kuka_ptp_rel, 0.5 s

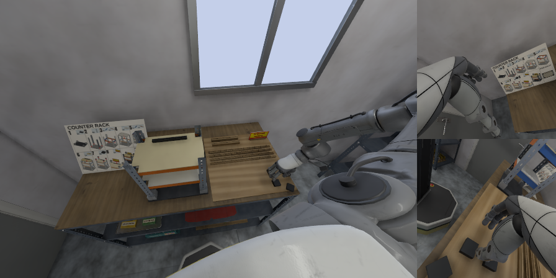R joints 42 96 -95 102 157 -36 -119, 312 -518 920, -2 2 -100, 23 97 2, 50, tips 13 18 134, 25 84 136, 7 84 135, -11 85 131. L joints 44 96 -9 120 90 -86 42, 537 441 1434, 0 0 -100, -100 0 0, 104, tips 9 10 133, 25 -112 135, 7 -113 135, -11 -113 131. Torso joints 902. Base. Head -23 47. Camera 128 -31 1600, 63 -26 -73, -39 -92 0

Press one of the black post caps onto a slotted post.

R: PTP_REL {A1 -5.24, A2 -1.30, A3 4.19, A4 -2.14, A5 -0.07, A6 0.66, A7 -1.35}
R: GRIP(49.4)
L: PTP_REL {A1 -0.28, A2 0.06, A3 0.04, A4 0.10, A5 -0.07, A6 0.22, A7 0.03}
SET_torso({t1 1.2})
